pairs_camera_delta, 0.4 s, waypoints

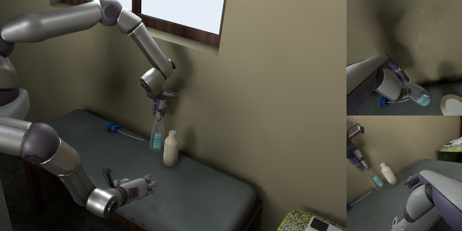R -149 238 1296, -25 0 97, 97 -5 25, 106, tips 16 -13 136, 28 115 137, 6 116 138, -18 116 134. L -55 -1 1520, -7 84 53, -17 52 -84, 16, tips 16 -33 137, 24 -66 139, 5 -66 138, -12 -59 134. Camera 989, 7 -84 -53

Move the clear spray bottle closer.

R: position x=+0 y=+0 z=+0 grip=-1 thumb thumb_x=+0 thumb_y=+0 thumb_z=+1 index index_x=+0 index_y=-1 index_z=+0 ring ring_x=+0 ring_y=+0 ring_z=+0 | L: position x=-23 y=+15 z=-52 grip=-15 thumb thumb_x=+3 thumb_y=-17 thumb_z=-5 index index_x=-1 index_y=+11 index_z=-4 middle middle_x=+0 middle_y=+4 middle_z=-2 ring ring_x=+0 ring_y=+0 ring_z=+0
